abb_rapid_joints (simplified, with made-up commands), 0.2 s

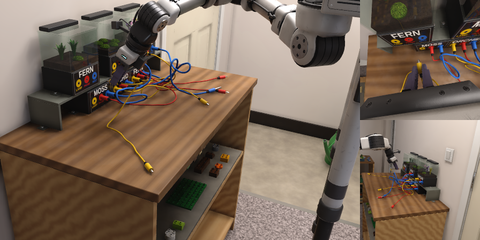R joints 43 105 -93 119 72 -70 75, 762 132 126, 51 6 -86, 11 -99 0, 12. Torso joints 600. Camera 165 1032 525, 35 -83 -44, -91 -42 5
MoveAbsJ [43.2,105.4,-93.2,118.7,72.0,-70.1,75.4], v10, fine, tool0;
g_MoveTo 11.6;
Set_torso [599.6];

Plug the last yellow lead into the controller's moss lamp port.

MoveAbsJ [41.0,101.8,-98.9,117.1,65.9,-70.2,81.8], v300, fine, tool0;
g_MoveTo 0.3;
